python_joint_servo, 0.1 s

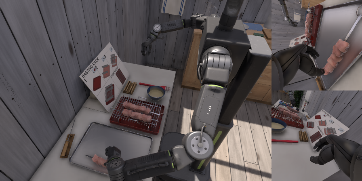R joints 36 71 -52 94 118 -49 -51, 473 -301 162, -5 26 -96, 62 77 17, 24, tips 13 21 105, 20 58 105, 5 58 106, -8 34 55, -18 33 50. L joints -3 58 5 63 113 -72 -145, 431 520 86, 62 -1 -79, 1 100 0, 42, tips 12 -12 105, 20 -67 106, 6 -67 105, -8 -34 55, -18 -33 50. Torso joints 861. Base. Camera 207 840 858, 21 -70 -68, -95 -30 1
right.servo_j([0.628, 1.247, -0.904, 1.643, 2.065, -0.847, -0.892])
right.gripper.move(0.024)
right.move_thumb(0.013, 0.021, 0.105)
right.move_index(0.020, 0.058, 0.105)
right.move_middle(0.005, 0.058, 0.106)
right.move_ring(-0.008, 0.034, 0.055)
right.move_little(-0.018, 0.033, 0.050)
left.servo_j([-0.053, 1.015, 0.091, 1.099, 1.980, -1.265, -2.525])
left.gripper.move(0.042)
left.move_thumb(0.012, -0.012, 0.105)
left.move_index(0.020, -0.067, 0.106)
left.move_middle(0.006, -0.067, 0.105)
left.move_ring(-0.008, -0.034, 0.055)
left.move_little(-0.018, -0.033, 0.050)
torso.move(0.861)
base.move(0.000, 0.000, 0.000)

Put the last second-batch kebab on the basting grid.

right.move_ring(-0.008, 0.034, 0.056)
right.move_little(-0.018, 0.033, 0.049)
left.servo_j([-0.003, 0.982, 0.055, 1.025, 1.960, -1.281, -2.581])
left.gripper.move(0.047)
left.move_thumb(0.012, -0.010, 0.105)
left.move_index(0.020, -0.069, 0.106)
left.move_middle(0.006, -0.070, 0.105)
left.move_ring(-0.009, -0.034, 0.055)
left.move_little(-0.018, -0.032, 0.050)
